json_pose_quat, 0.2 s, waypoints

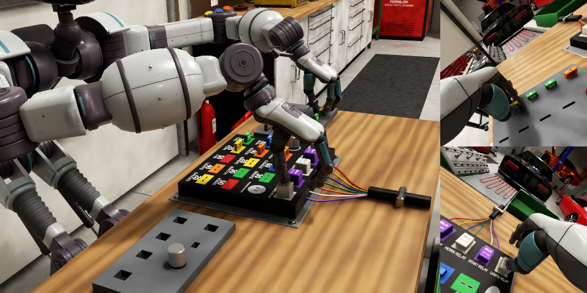R 937 -108 83, 1 0 -100, 99 13 1, 38, tips 20 28 154, 34 86 155, 9 86 155. L 772 421 42, 4 1 -100, -99 -10 -4, 6, tips 21 -45 153, 34 -71 155, 9 -71 154. Base. Camera 1289 -915 525, -51 76 -39, 84 54 -4
{"right": {"position": [0.937, -0.108, 0.083], "rotation": [0.005, 0.658, 0.753, 0.005], "gripper": 0.038, "thumb": [0.020, 0.028, 0.154], "index": [0.034, 0.086, 0.155], "middle": [0.009, 0.086, 0.155]}, "left": {"position": [0.772, 0.421, 0.042], "rotation": [0.017, -0.742, 0.670, -0.014], "gripper": 0.006, "thumb": [0.021, -0.045, 0.153], "index": [0.034, -0.071, 0.155], "middle": [0.009, -0.071, 0.154]}, "base": [0.000, 0.000, 0.000]}

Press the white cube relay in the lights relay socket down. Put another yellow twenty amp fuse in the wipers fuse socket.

{"right": {"position": [0.937, -0.109, 0.079], "rotation": [0.010, 0.659, 0.752, 0.010], "gripper": 0.036, "thumb": [0.022, 0.029, 0.154]}, "left": {"rotation": [0.019, -0.742, 0.670, -0.015], "gripper": 0.000, "thumb": [0.023, -0.061, 0.148], "index": [0.032, -0.064, 0.152], "middle": [0.008, -0.065, 0.152]}}
